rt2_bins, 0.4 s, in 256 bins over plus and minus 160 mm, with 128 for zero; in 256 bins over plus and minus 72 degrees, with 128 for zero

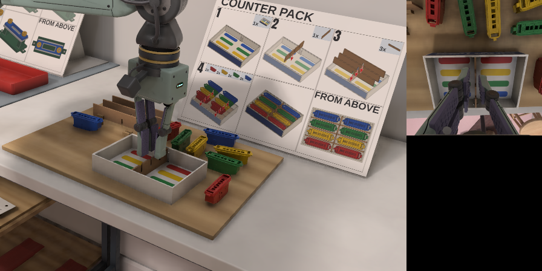R 642 -142 880, 0 0 -100, -12 -99 0, 14. Camera 44 -477 1236, 83 34 -43, 42 -90 10

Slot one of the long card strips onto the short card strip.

0 169 165 139 127 129 87 225
